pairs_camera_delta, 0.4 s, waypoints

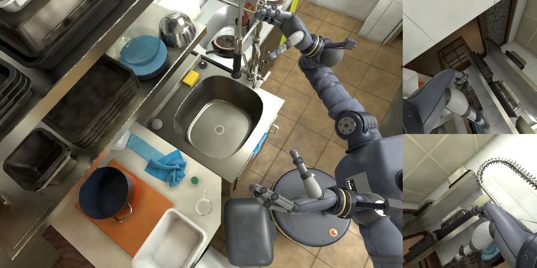R 179 -270 635, -93 33 -18, -29 -93 -22, 96, tips 15 -12 123, 21 106 124, 4 106 125, -13 107 122, -28 104 102. L 163 81 511, -65 -74 17, 76 -62 19, 96, tips 15 12 123, 21 -106 124, 4 -106 125, -13 -107 122, -28 -104 102. Camera 2018, -10 -36 -93

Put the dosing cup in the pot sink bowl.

R: position x=-44 y=-1 z=-3 rotation rx=+28.3 ry=-2.8 rz=+15.5 | L: position x=+0 y=+0 z=+0
